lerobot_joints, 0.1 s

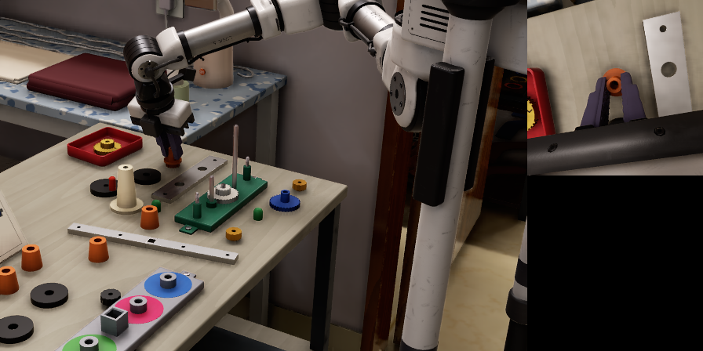R joints 34 99 -107 95 -100 87 134, 792 17 33, 12 -37 -92, -95 -30 0, 15. Torso joints 622. Base. Camera -397 1015 716, 62 -66 -43, -71 -70 4
{"j1.pos": 34.4, "j2.pos": 98.6, "j3.pos": -107.5, "j4.pos": 94.8, "j5.pos": -99.6, "j6.pos": 87.3, "j7.pos": 133.7, "grip.pos": 14, "t1.pos": 622.1, "forward.pos": 0.0, "left.pos": 0.0, "turn_left.pos": 0.0}

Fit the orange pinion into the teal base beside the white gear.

{"j1.pos": 34.6, "j2.pos": 99.1, "j3.pos": -107.0, "j4.pos": 95.1, "j5.pos": -99.1, "j6.pos": 87.7, "j7.pos": 133.6, "grip.pos": 0, "t1.pos": 622.1, "forward.pos": 0.0, "left.pos": 0.0, "turn_left.pos": 0.0}
